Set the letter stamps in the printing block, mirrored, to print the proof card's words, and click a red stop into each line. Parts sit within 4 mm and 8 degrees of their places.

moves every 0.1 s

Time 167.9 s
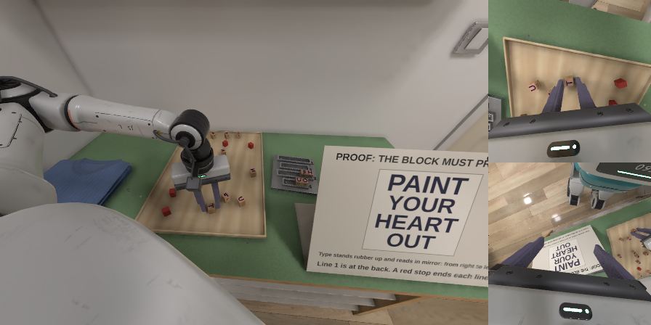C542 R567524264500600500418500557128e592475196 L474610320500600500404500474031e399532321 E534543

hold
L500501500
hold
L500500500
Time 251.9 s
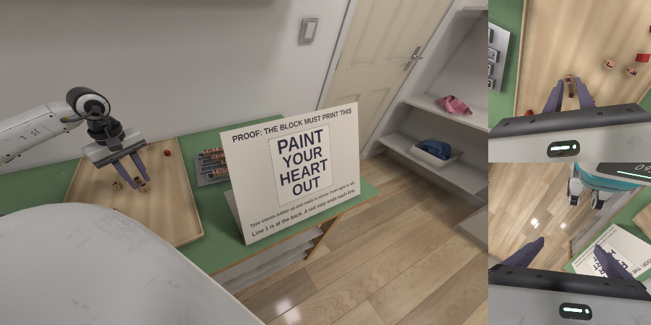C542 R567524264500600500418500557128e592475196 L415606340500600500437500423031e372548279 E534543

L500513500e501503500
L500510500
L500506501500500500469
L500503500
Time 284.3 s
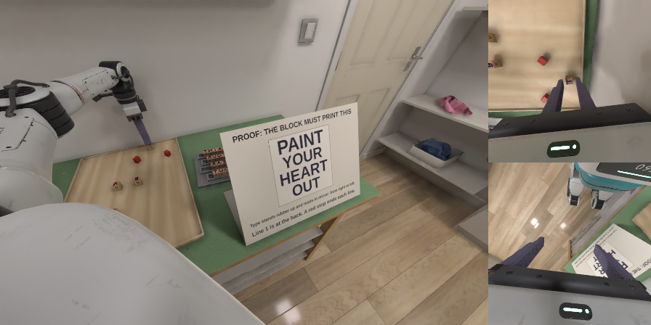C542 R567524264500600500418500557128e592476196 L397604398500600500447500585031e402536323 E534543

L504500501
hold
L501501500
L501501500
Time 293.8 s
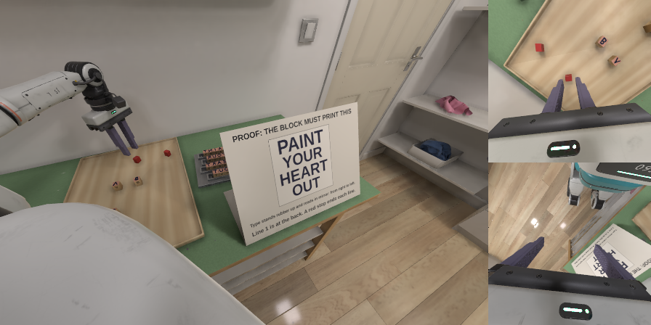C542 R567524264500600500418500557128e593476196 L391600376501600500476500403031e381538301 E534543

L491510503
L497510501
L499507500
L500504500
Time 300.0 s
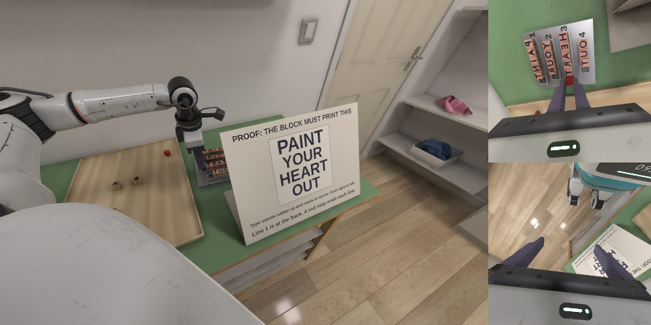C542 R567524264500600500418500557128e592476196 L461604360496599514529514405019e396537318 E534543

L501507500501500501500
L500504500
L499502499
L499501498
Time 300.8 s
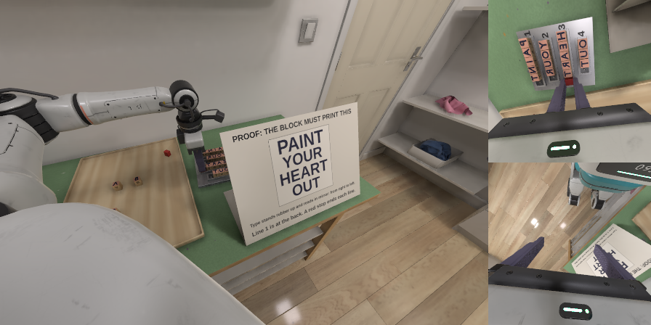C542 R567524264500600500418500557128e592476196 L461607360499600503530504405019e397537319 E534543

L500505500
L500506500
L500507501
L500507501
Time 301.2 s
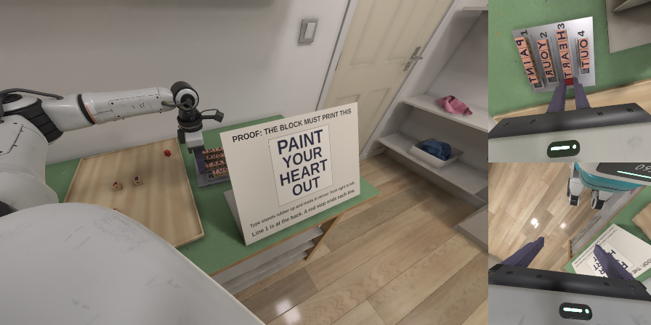C542 R567524264500600500418500557128e592476196 L461609360500600500530500404019e398538320 E534543

L500509501
hold
hold
L500506500
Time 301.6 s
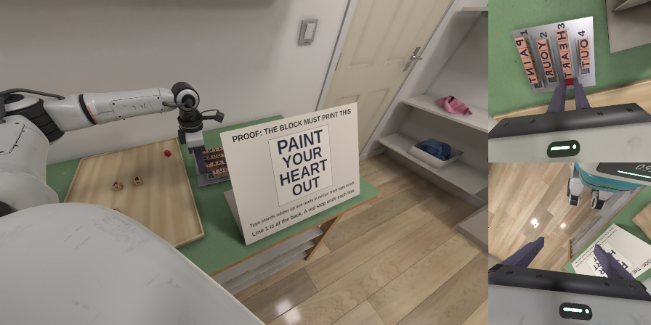C542 R567524264500600500418500557128e592476196 L461609360499600500530500404019e398538320 E534543

L500503500
L500500500
L500498500
hold
hold
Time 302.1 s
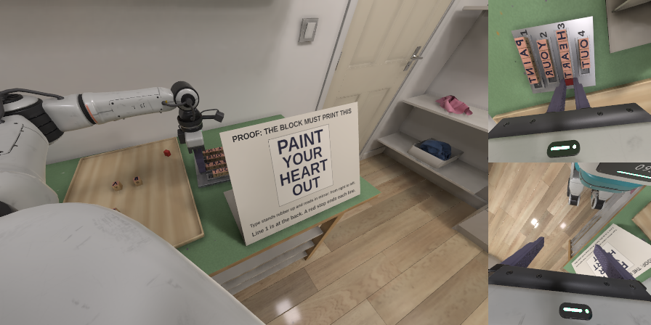C542 R567524264500600500418500557128e592476196 L461609360499600500530500404019e398538319 E534543

L500500500
hold
hold
hold
L500500500500500500512
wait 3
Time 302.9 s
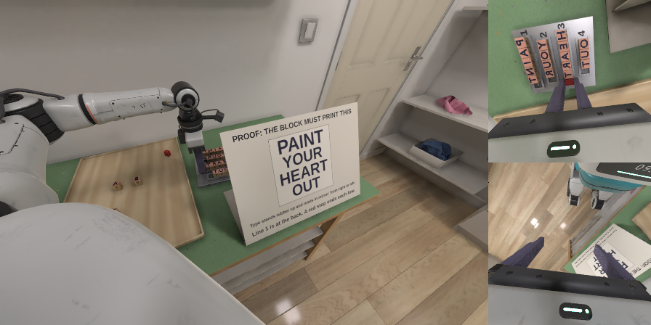C542 R567524264500600500418500557128e592476196 L461609360499600500530500404030e398538319 E534543

hold
hold
L500499500
L500490500
L499479500500499499500
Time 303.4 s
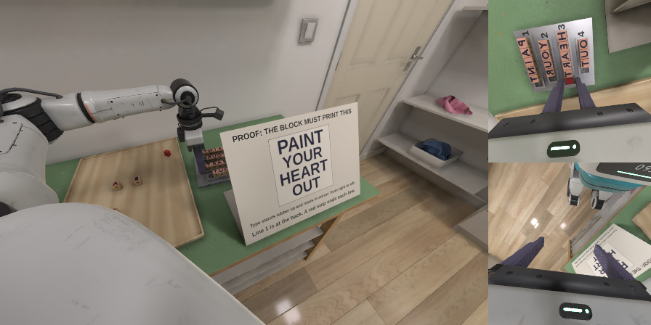C542 R567524264500600500418500557128e592476196 L461606360500600500530500405031e398538319 E534543

L493478504500496499500
L483485509500491500500
L467491519500481500500
L452494528500472500500
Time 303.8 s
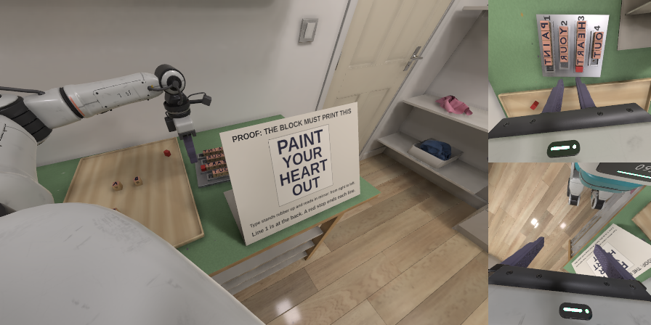C542 R567524264500600500418500557128e592476196 L450600366500600500549500413031e394537317 E534543

L444497532500468500500
L443499532500468500500
L447500529500470500500
L454500525500474501500
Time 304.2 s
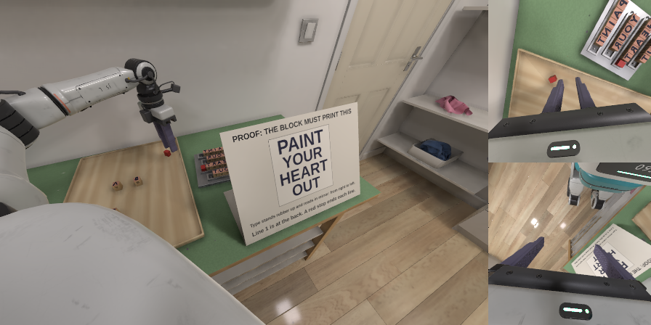C542 R567524264500600500418500557128e592476196 L427599379501600499583499444031e391537313 E534543

L465502520500480501500
L475505515501486501500
L486508509501492501500
L494510504
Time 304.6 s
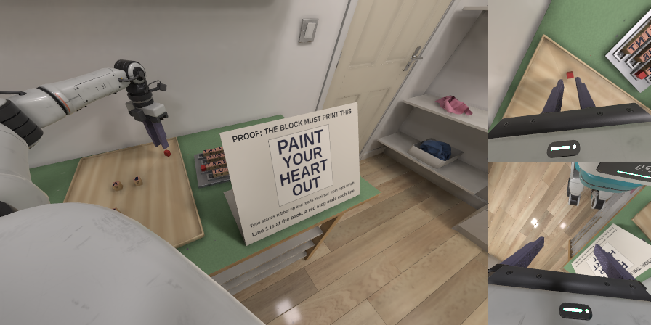C542 R567524264500600500418500557128e592476196 L417602385501600500592499461031e392537314 E534543

L498509502501499501500
L499507501
L500504500500500500500
hold
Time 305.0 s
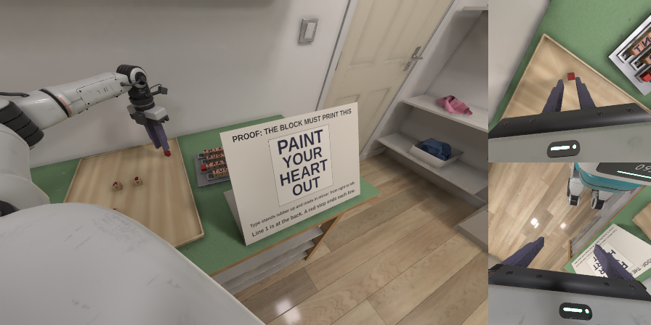C542 R567524264500600500418500557128e592476196 L417604385500600500592500461031e392538314 E534543

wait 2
L501499500
L502498500
L504498500
L504499500
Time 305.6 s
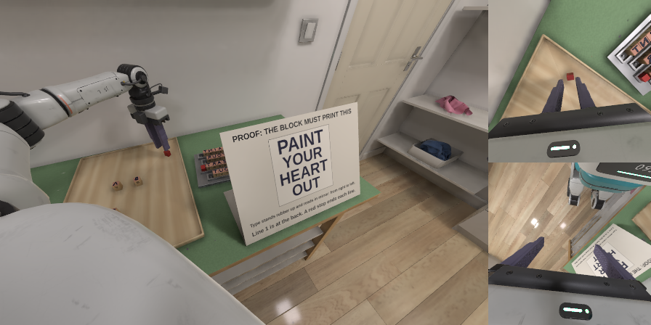C542 R567524264500600500418500557128e592476196 L418604385500600500592500461031e392538314 E534543

L502501500
L501502500
hold
hold
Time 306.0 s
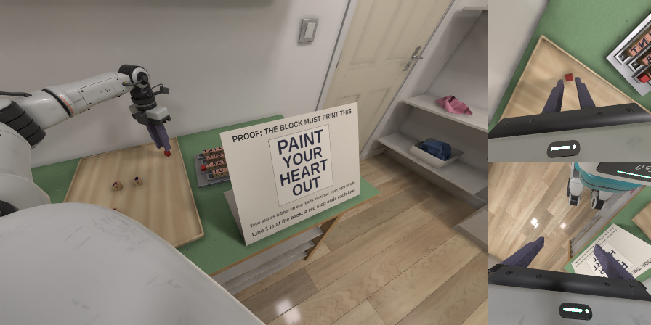C542 R567524264500600500418500557128e592476196 L419604385500600500592500461031e392538315 E534543

hold
L500505500
L500510500
L500513500
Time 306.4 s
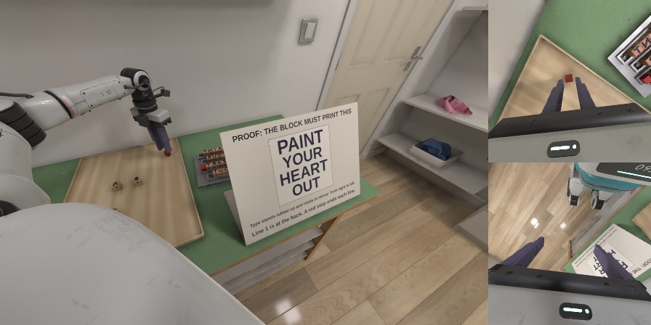C542 R567524264500600500418500557128e592476196 L419607385500600500592500461031e392538315 E534543

L500514500
L500511500
L500506500500500500469
L500502500
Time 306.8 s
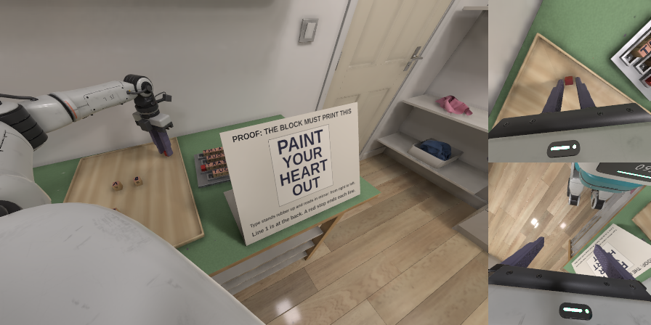C542 R567524264500600500418500557128e592476196 L419611385500600500592500461031e392539315 E534543

L500501500
hold
hold
hold
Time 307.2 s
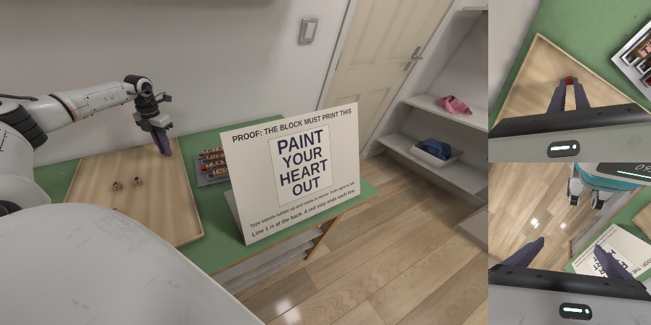C542 R567524264500600500418500557128e592476196 L419611385500600500592500461019e392539315 E534543

L500498500
L500491500
L500483500
L500477500
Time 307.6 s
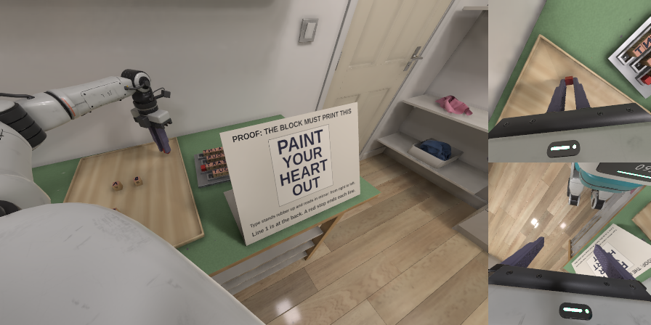C542 R567524264500600500418500557128e592476196 L419606385500600500592500461019e392538315 E534543

L501474500500501500500
L509478499500507500500
L522484497500515500500
Re499500500 L541489494500528501500e510495510
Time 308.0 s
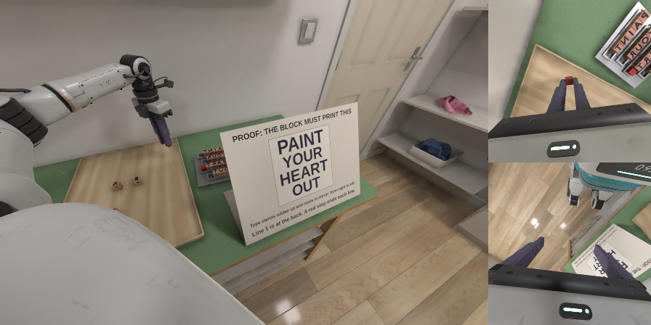C542 R567524264500600500418500557128e592475196 L425597384500600501585500447019e393537315 E534543

L556493492500539501500e516494514
L558496492499541500500
L550500493499536500500
L537502495500526499500
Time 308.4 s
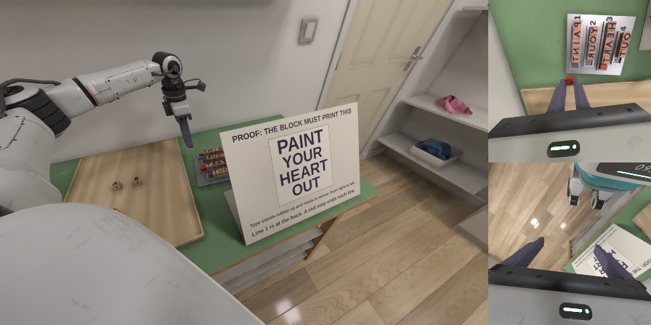C542 R567524264500600500418500557128e592475196 L448596381499600500542500409019e401535322 E534543

L526505496500518499500
L515508498500510499500
L507509499500504500500
L501508500
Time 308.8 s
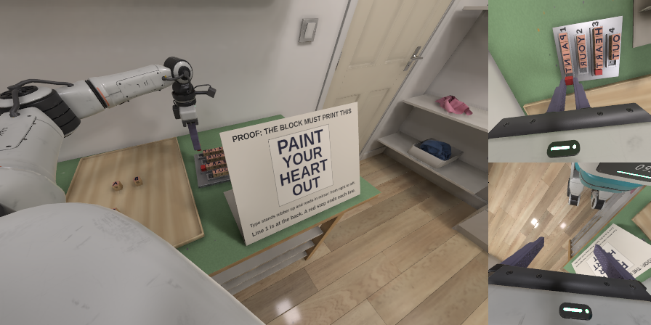C542 R567524264500600500418500557128e592475196 L454599380500600500530500405019e404536324 E534543

L500506500
hold
hold
hold
L500504500504500501500
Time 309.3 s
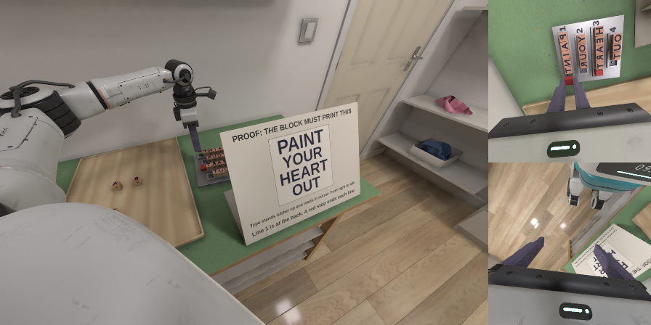C542 R567524264500600500418500557128e592475196 L454600380500600500530500405019e404536324 E534543

L501508500508500502500
L501510500510500503500
L502510500509500503500
L501509500506500502500
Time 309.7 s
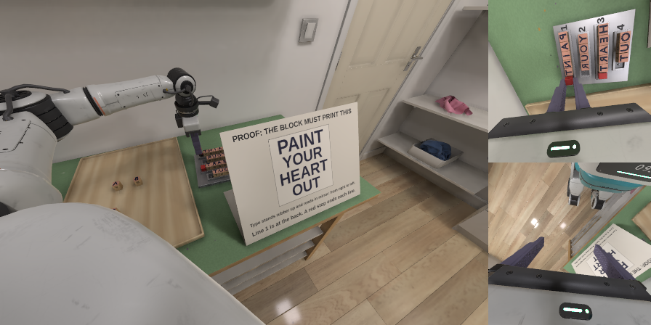C542 R567524264500600500418500557128e592475196 L454604380496599512530512405019e401537322 E534543

L501507500
L500504499
L500503499
L499502498
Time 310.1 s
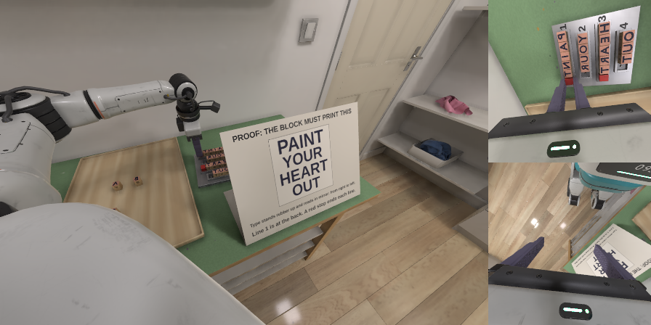C542 R567524264500600500418500557128e592475196 L455607380495599515530516406019e400538321 E534543

L499501498498500499500
L499501499491500497500
L499502501485500496500
L499504501489500497500
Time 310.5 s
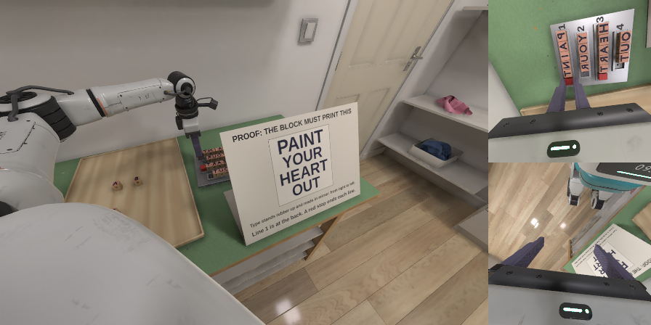C542 R567524264500600500418500557128e592475196 L454607380500600503530503405019e403538323 E534543

L499505500
L499506500
L500508500
L500508500
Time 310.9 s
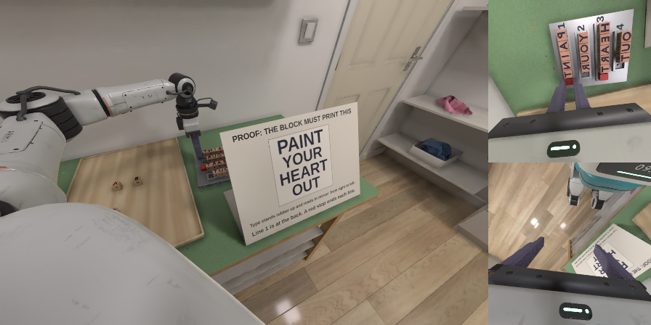C542 R567524264500600500418500557128e592475196 L454609380501600501530500405019e404539324 E534543

L500509500
hold
hold
L500506500
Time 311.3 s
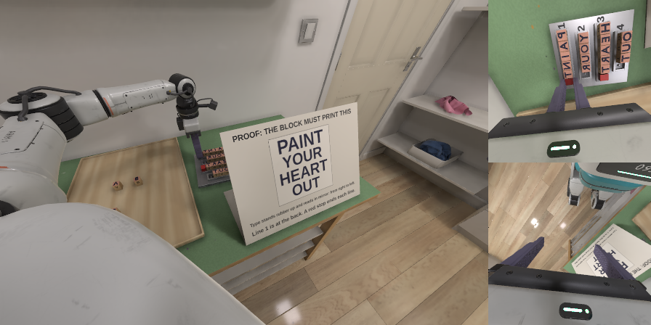C542 R567524264500600500418500557128e592475196 L454609380501600500530500405019e404539324 E534543

L500503500
L500500500
L500498500
hold
hold
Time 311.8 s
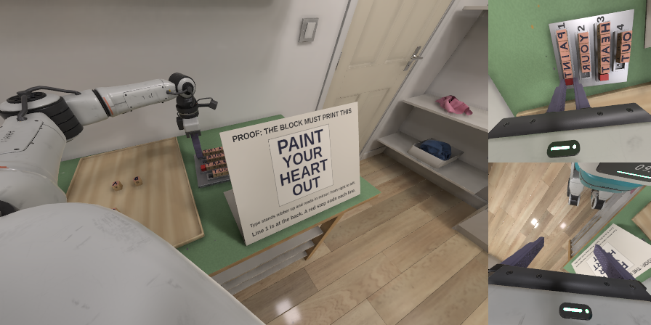C542 R567524264500600500418500557128e592475196 L454609380500600500530500405019e404539324 E534543

L500498500500500501512
hold
hold
hold
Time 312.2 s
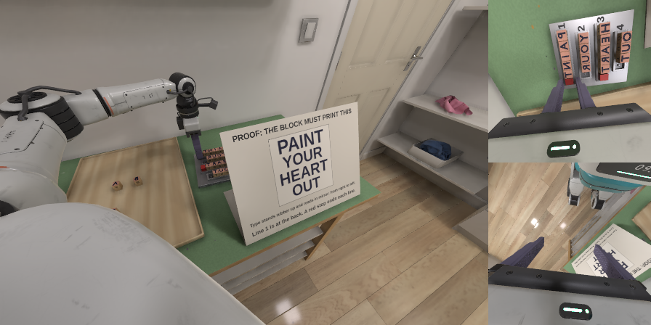C542 R567524264500600500418500557128e592475196 L454609380500600500530500405031e404539324 E534543

hold
hold
L500497500
L500492500
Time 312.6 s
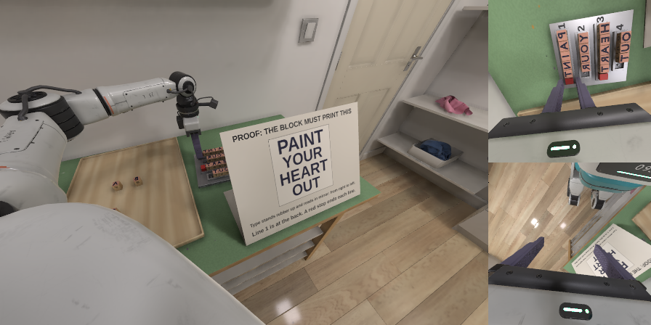C542 R567524264500600500418500557128e592475196 L454608380500600500530500405031e404538324 E534543

L500486500
L500482500
L500483500
L500487500
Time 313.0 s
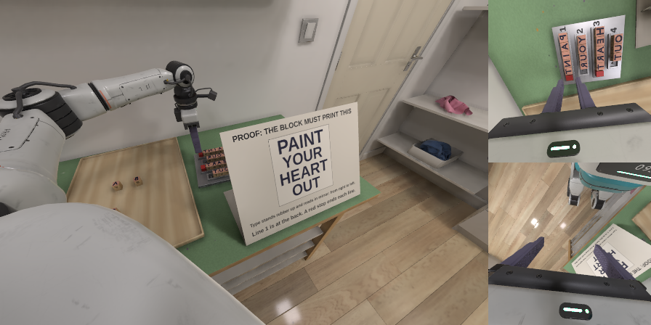C542 R567524264500600500418500557128e592475196 L454601380500600500530500405031e404537324 E534543

L500492500
hold
hold
hold
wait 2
